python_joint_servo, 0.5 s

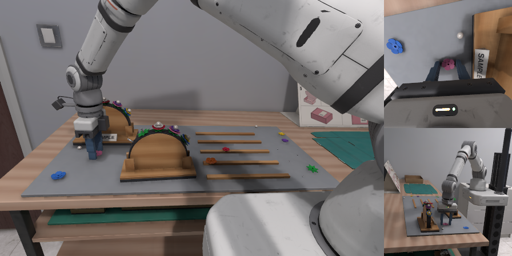R joints -49 57 77 0 46 -36, 483 493 22, 0 0 -100, 100 -8 0, 40. Torso joints 538. Base. Camera -102 277 367, 91 -12 -41, -10 -99 5
arm.servo_j([-0.862, 0.995, 1.341, 0.000, 0.804, -0.633])
arm.gripper.move(0.040)
torso.move(0.538)
base.move(0.000, 0.000, 0.000)

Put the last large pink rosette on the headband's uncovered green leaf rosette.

arm.servo_j([-0.862, 0.995, 1.341, 0.000, 0.805, -0.635])
arm.gripper.move(0.032)
